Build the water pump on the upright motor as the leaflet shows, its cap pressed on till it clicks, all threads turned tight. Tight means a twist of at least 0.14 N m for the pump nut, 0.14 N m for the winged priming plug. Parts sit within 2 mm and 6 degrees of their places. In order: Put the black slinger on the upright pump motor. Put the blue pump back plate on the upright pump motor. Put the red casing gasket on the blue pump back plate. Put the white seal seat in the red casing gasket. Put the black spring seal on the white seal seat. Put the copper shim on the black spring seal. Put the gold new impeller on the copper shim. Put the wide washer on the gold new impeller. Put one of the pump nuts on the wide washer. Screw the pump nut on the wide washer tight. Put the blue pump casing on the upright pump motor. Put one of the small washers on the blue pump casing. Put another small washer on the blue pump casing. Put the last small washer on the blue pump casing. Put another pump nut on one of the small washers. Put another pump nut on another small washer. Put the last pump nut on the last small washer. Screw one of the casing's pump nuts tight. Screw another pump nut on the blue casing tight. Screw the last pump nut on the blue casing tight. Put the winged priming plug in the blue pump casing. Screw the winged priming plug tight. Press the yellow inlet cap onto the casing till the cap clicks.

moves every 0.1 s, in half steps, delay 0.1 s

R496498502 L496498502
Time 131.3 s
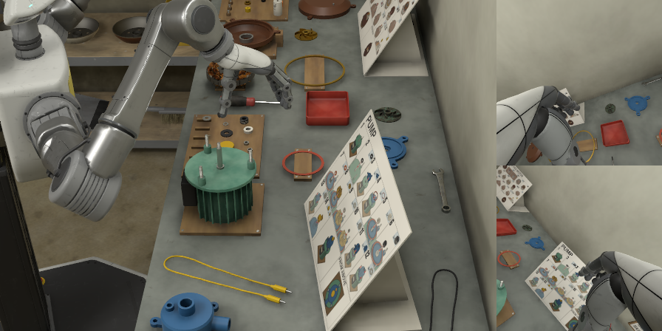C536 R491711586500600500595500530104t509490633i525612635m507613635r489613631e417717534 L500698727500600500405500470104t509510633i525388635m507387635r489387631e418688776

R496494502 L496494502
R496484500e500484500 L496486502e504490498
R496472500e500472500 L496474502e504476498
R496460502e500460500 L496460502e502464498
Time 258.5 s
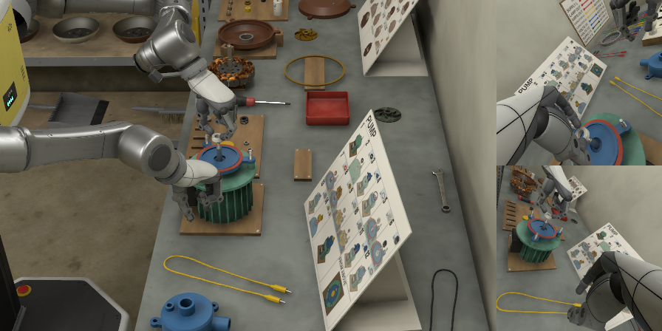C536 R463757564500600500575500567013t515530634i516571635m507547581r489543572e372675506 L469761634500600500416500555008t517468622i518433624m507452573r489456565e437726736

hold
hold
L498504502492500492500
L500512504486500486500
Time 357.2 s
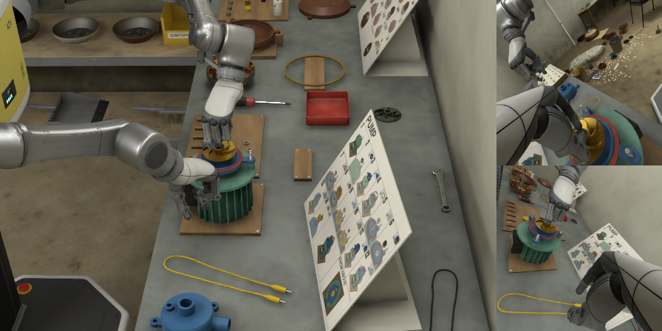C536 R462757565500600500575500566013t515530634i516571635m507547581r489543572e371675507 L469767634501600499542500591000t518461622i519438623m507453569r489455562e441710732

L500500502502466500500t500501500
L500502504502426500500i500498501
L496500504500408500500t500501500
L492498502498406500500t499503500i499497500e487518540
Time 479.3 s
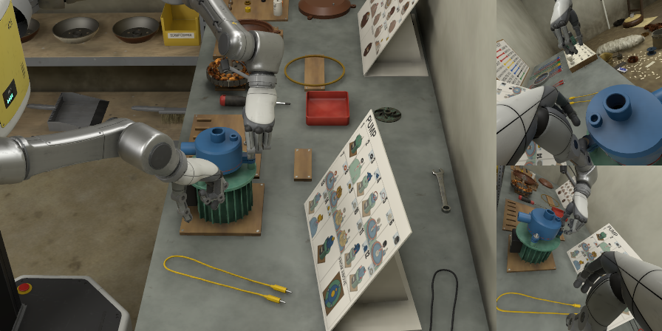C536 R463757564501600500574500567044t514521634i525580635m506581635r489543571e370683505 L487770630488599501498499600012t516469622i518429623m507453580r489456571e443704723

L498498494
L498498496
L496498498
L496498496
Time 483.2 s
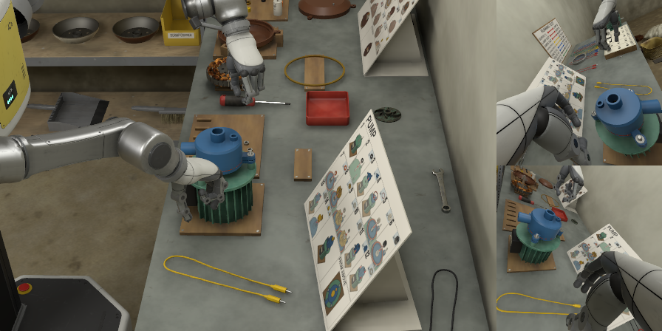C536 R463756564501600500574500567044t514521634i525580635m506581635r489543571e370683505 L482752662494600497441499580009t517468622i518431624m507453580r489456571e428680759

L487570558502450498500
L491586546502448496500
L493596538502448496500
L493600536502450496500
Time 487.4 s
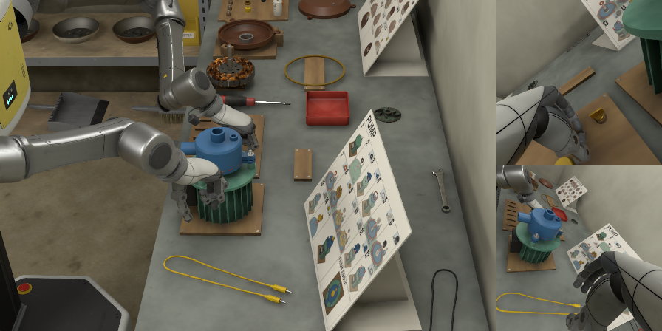C536 R463756564501600500574500567044t514521634i525580635m506581635r489543571e371682505 L479810684501600500400501500000t518461622i519438624m507453573r489455565e425727763

L498474500
L498466502
L498458498500502500500
L496450492500504500500
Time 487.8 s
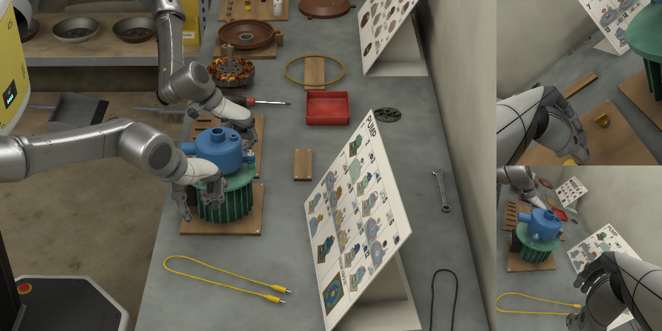C536 R463757564501600500574500567044t514521634i525580635m506581635r489543571e371682505 L479803684501600500400501500000t518461622i519438624m507453573r489455565e425724764

L494434484500508500500e512452498
L492416476502512500500
L490402470502514500500
L487394468502514502500t500496499
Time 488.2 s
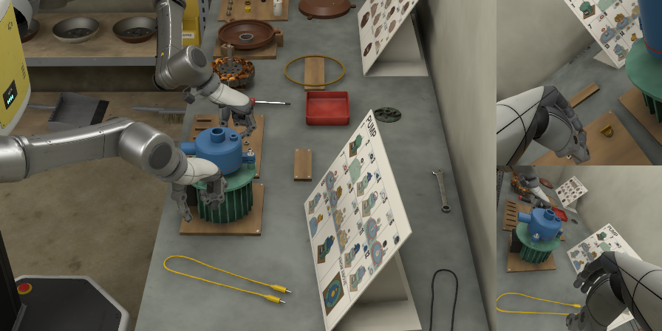C536 R463757564501600500574500567044t514521634i525580635m506581635r489543571e371682505 L478790680501600501400501507000t518461622i519438624m507453573r489455565e427713764

L487392468502516502500t500495498i501504498e512424490
L489392468502516500500t500495498i501505498m500500499r500500499e510420486
L487394466502516500500t500494498m500500498r500499498
L485396460502518500500t500495498m500500497
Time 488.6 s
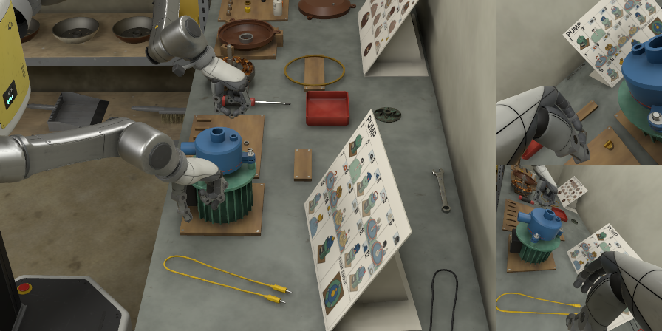C536 R463756564501600500574500567044t514521634i525580635m506581635r489543571e371682505 L475767673501600502402501518000t518460622i519438624m507453572r489455564e429697762

L481410446502518500500t500496498i501504498m500500498
L475432424502518500500t499497499i500503499m500500501
L470460406502518502500t499497499r500501501e533470429
L468484398500516502500t499497499m500500502r500501502e537488415
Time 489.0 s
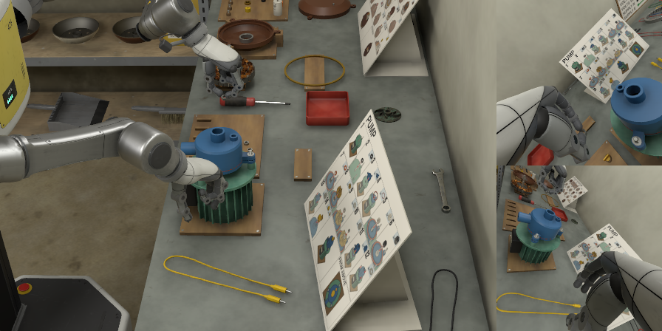C536 R463756564501600500574500567044t514521634i525580635m506581635r489543571e371682505 L471751659502600503405501531000t518460622i519438624m507453571r489454563e434688752

L466498397500516500500t500497499i501504498m500500502e537502409
Re504508500 L466502397500516498500e535508407
L466504397500516498500e528508406
L466504397500516500500t500496498i501505498e522508406
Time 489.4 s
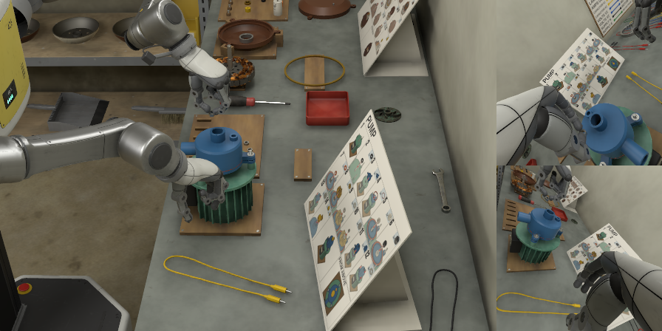C536 R463757564500600500574500567044t514521634i525580635m506581635r489543571e371683505 L464751634502600505410500543000t518460622i519438624m507453573r489455565e441688732

L469518410500518500500t499497499i500504499e517518418
L477550436500518498500t499496498i500505498m500500499e513542444
L487562464500514498500t500495499r500500499e509552468
L494556488498508498500t499495498i501506497m500499498e506544490
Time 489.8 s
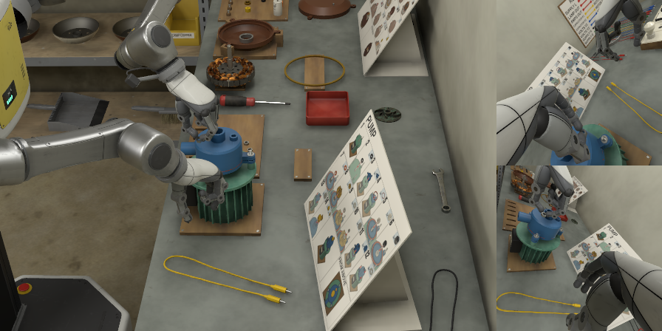C536 R463756564501600500574500567044t514521634i525580635m506581635r489543571e371683505 L459758620503600506415499552000t518460622i519438625m507453573r489455565e443694719

L496536502498504500500t499494498m500499498r500499498
L498514504t499496499i501505498
Lt499497499i501504498m500501500
Lt499497499m500501502r500501501
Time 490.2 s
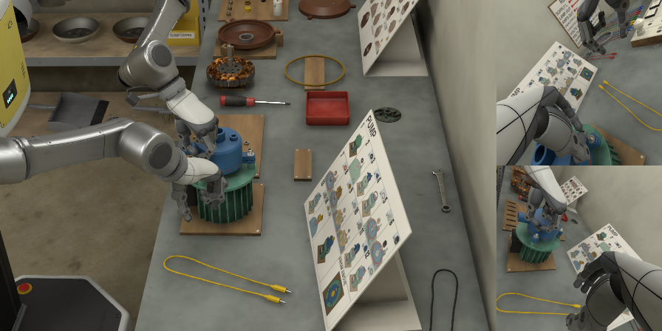C536 R463757564501600500574500567044t514521634i525580635m506581635r489543571e371683505 L459764619503600505416499555000t518460623i519439625m507452571r489454563e444697719

L498498502t499497498r500501502
L500504504498500496500t499497498
L500514504494502490500t499496498m500500501
L500520504494502490500t499496499r500500501
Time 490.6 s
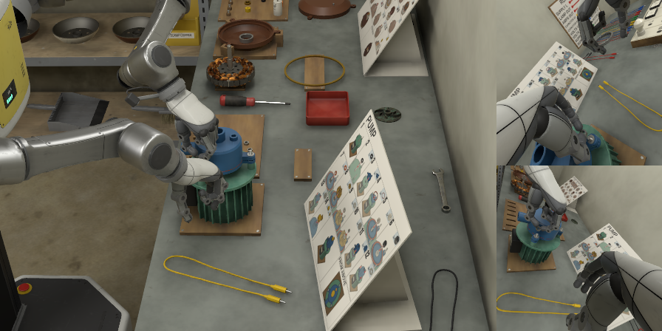C536 R463757564501600500574500567044t514521634i525580635m506581635r489543571e371683505 L460765619505600504416502555000t518461622i519439624m507453572r489455564e444700720

L498520504494500494500t499496499
L496520504496500496500t499496499
L496516502t499496499
L498512502t499498499i500502499
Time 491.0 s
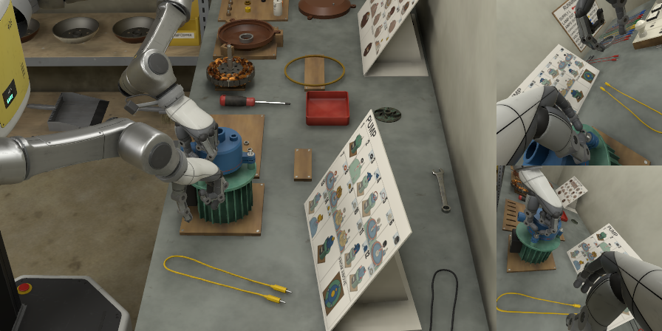C536 R463757564501600500574500567044t514521634i525580635m506581635r489543571e371683505 L460770619509600501417507555000t518461622i519439624m507453573r489455565e444705721

Lt500501500i500499500
hold
Lt499504501i499497501
Li499497501
Lt499504501i499496501
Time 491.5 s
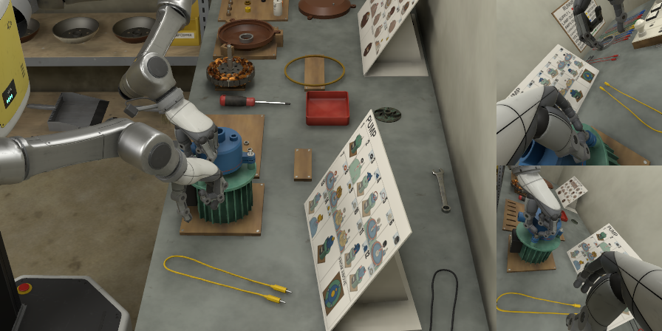C536 R463757564501600500574500567044t514521634i525580635m506581635r489543571e371683505 L460770619509600500417508555000t518460621i519439623m507453573r489455565e444705721

Lt499508501i500494500m500500501
Lt498510501i499494500m500500502r500501503
Lt498511502m500500505r500501504
Lt500502501i500499500m500500505r500501505
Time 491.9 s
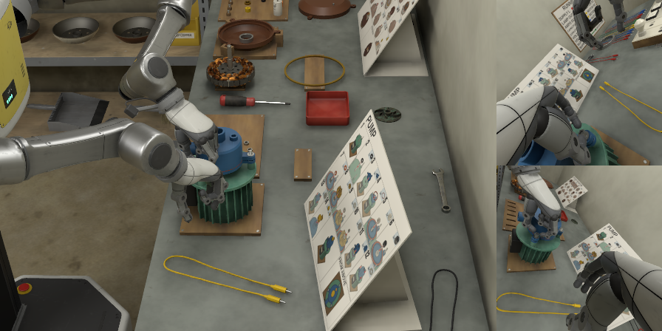C536 R463757564501600500574500567044t514521634i525580635m506581635r489543571e371683505 L460771619509600501417507555009t517468622i518432624m507453575r489456567e444705721

Lt500498500m500500502
Lm499500502
Lr500500501
Lm500500502
hold
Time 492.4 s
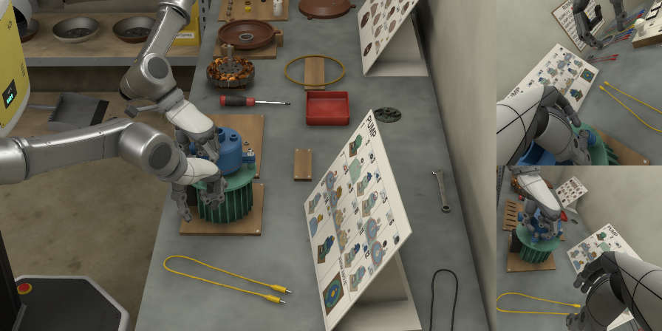C536 R463757564501600500574500567044t514521634i525580635m506581635r489543571e371683505 L460771619509600501417507555009t517467622i519431624m507453580r489457571e444705721

L498490502
L498474502
L498454502
L496438502e500450502
L498430504
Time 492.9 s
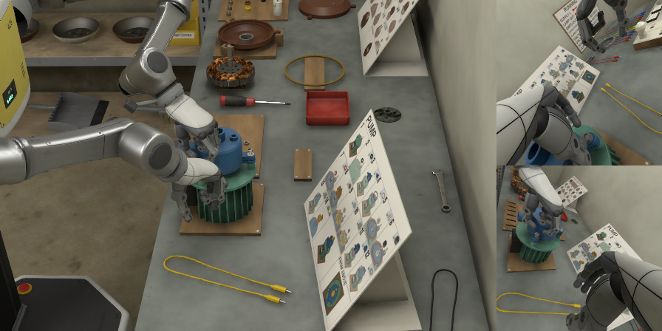C536 R463757564501600500574500567044t514521634i525580635m506581635r489543571e371683505 L460763619509600500417508555009t517467622i519431624m507453580r489457571e444699721

L500426506
L506440526502494502500t500501500i499499500
L517462558500486502500
L527482588500478502500e485482564
